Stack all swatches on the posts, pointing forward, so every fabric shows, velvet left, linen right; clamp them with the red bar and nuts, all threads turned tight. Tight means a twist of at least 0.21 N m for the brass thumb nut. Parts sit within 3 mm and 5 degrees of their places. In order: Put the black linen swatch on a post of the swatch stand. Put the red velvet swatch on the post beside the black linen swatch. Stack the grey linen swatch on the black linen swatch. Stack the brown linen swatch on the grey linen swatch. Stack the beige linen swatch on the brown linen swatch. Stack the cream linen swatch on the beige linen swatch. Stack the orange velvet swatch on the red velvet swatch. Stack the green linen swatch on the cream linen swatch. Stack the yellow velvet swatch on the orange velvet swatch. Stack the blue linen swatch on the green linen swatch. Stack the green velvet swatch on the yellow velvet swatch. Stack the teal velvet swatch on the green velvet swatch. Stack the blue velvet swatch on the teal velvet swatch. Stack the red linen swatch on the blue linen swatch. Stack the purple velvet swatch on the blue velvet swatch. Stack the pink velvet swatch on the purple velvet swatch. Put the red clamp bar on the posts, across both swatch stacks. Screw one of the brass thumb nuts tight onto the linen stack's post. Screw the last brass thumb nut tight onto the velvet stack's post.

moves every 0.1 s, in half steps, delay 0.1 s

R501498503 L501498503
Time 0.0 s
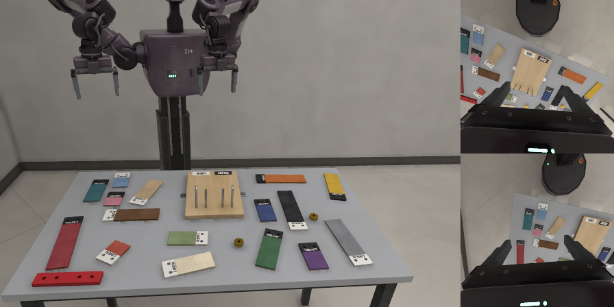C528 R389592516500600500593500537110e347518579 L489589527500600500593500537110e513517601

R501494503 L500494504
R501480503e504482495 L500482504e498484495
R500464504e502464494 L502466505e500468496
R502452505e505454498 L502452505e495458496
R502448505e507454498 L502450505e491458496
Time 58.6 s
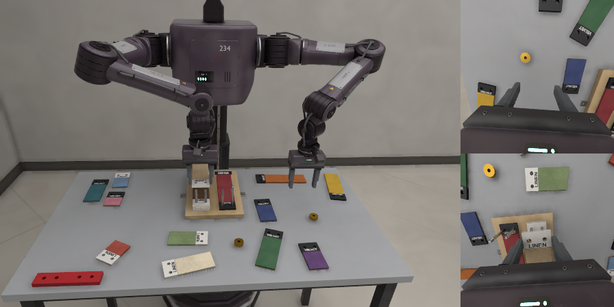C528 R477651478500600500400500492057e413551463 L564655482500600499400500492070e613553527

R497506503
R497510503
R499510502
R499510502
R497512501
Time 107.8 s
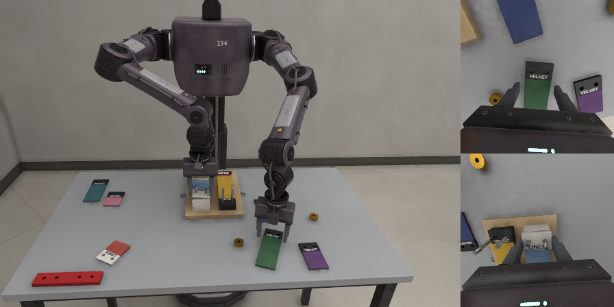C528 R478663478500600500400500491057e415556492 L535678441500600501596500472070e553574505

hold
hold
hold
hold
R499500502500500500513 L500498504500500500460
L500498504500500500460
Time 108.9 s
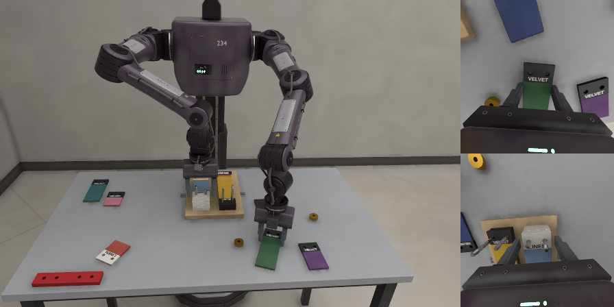C528 R478663478500600500400500491070e415557492 L535680441500600500596500472057e552574505

R499488502 L500494506500500500490
R499476502 L500488506
R499456504 L500472504
R496440505500502500500 L498454506500502500500
R489448507500510500500 L494432511500510500500
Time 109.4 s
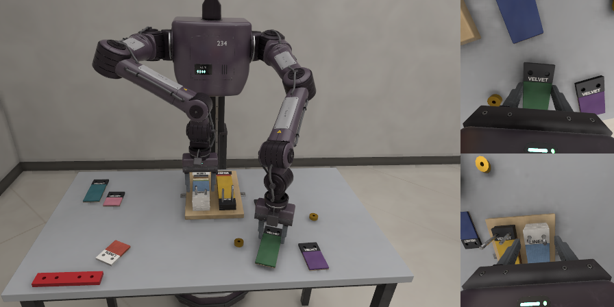C528 R477654478500600500400500491070e412552492 L535674441500600500596500471057e556571505

R475468510500522500500 L491418518500522500500e530446499
R453486516500542500500 L483410528500542500500e532436501
R431494523500560500500 L473410537500560500500e528434504
R410498530500578500500e420506530 L463424548500578500500
R395500535500590500500 L457442557501590498500
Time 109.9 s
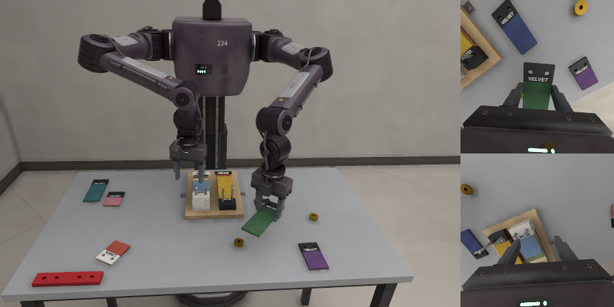C528 R463650482500600500407500537070e396551497 L529652449500600500573500431057e567554507

R390500537500598500500 L457460558501596498500
R389500539502600501500 L457478558502600501500
R390500537502600501500 L455492558502600501500e489470500
R390500536499600502500e414506587 L457498558500600500500
R390498537499598502500e423502595 L457498558500600500500
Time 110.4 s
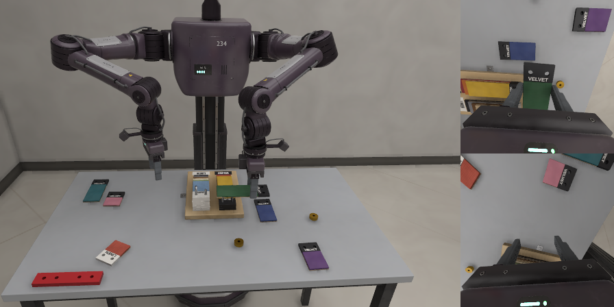C528 R432650492500600500475500597070e368554518 L516647464501600500487500401057e567543508

R390498537500600500500 L457498558500600500500
R389500539502600501500 L458500561502600501500
R390498537502600501500 L459498557501598503500
R392498536499600502500 L462500554499594502500
R392498536499598502500 L466500549500586500500
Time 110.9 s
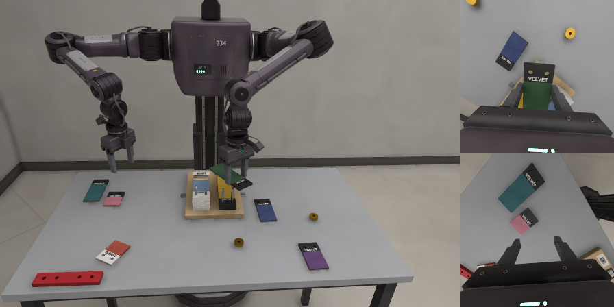C528 R398650502500600500572500570070e352557551 L503647481500600500409500459057e562537507

R397500536500592500500 L472500541500568500500e472484496
R406506533500584500500 L480502531500548500500e475486497
R426522526501568503500 L489508517502528501500
R448540519501548503500 L497512507501514503500
R470552510500528500500e503508503 L501514503
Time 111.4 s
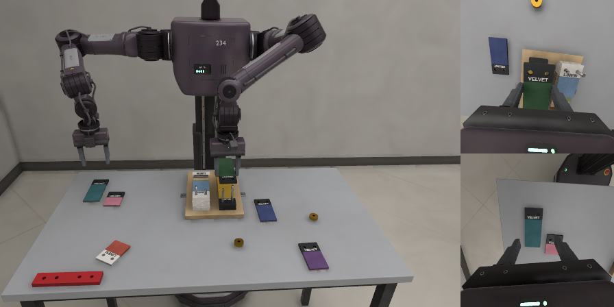C528 R378655509500600500599500515070e351559571 L499648486500600500400500491057e557535507

R487554506500514500500e501508487 L503514503
R497540503e497496480 L503508503
R500522504e499498485 L501502503
Re498500493 L501500503498500499500
R502500501
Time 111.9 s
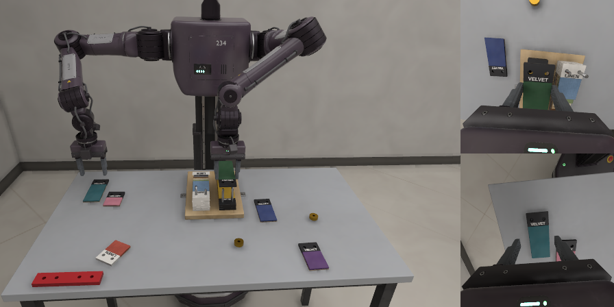C528 R376665509500600501600500509070e351559569 L499651486500600500400500491057e556537506

hold
hold
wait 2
R503496503 L504498501
R506496502
L504500501
